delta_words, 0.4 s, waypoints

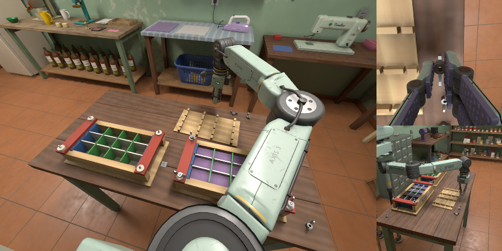R 138 465 604, 0 100 1, 33 -1 95, 12. Base. Camera 548, 0 74 68, 100 0 0

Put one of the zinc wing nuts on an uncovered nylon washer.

R left 76 up 59 near 21 tipaway 0 close 6 B500500500
